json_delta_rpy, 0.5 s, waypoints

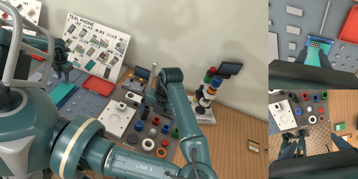R 309 -368 1053, 0 0 -100, 0 -100 0, 110. L 473 196 847, 0 0 -100, 0 -100 0, 38. Base. Camera -194 -404 1675, 68 19 -71, 40 -91 14

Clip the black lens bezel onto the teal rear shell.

{"right": {"position": {"x": -0.1, "y": 0.1, "z": -0.1}}, "left": {"position": {"x": -57.7, "y": 35.2, "z": 72.6}, "rotation": {"roll": -0.2, "pitch": 0.2, "yaw": 0.0}, "grip": 0.77}, "base": {"forward": -0.1, "left": 0.1, "turn_left": 0.0}}
